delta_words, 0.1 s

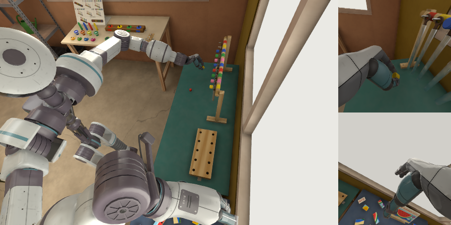R 6 509 49, 0 100 0, 97 0 -26, 119, tips 21 -14 152, 30 130 154, 6 130 155. L 138 1086 1139, 58 80 -15, -25 0 -97, 6, tips 21 -40 153, 24 -77 154, 9 -54 83. Base. Camera 1253, -11 83 54, 99 13 0

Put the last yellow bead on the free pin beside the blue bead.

R up 1 tipaway 0t500500500 L right 31 up 54 away 14 tipnear 4 tipright 14 close 6t501491498i501508498m500500497 B500500500
